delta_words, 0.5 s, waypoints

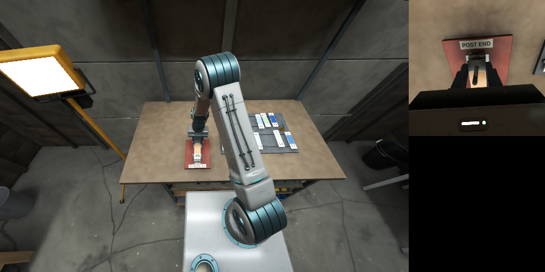R -41 739 493, -7 99 -7, 100 7 2, 35. Base. Camera 796, 0 81 59, 100 0 0

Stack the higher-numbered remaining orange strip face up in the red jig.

R left 1 down 15 near 1 tipaway 4 tipright 3 close 6 B500500500
